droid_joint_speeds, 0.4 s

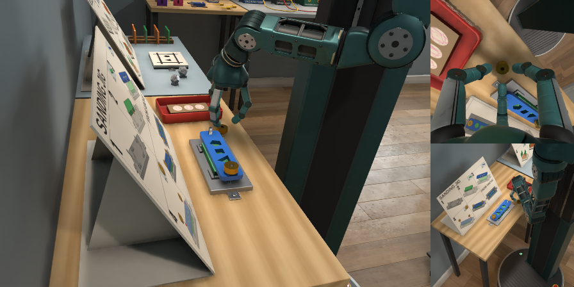R joints 115 -1 92 -26 -60 -136, -108 -297 46, 0 0 -100, 88 47 0, 43, tips 0 -30 152, 26 15 153, -26 15 153. Torso joints 835. Base. Camera 673 -388 432, -86 8 -51, 5 100 9

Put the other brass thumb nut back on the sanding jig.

[0.00, 0.04, -0.31, -0.11, 0.21, 0.22, 0.78, 0.000, 0.011, 0.002, -0.011, -0.006, 0.001, 0.012, -0.009, 0.000, 0.000, 0.000, 0.000, 0.000]
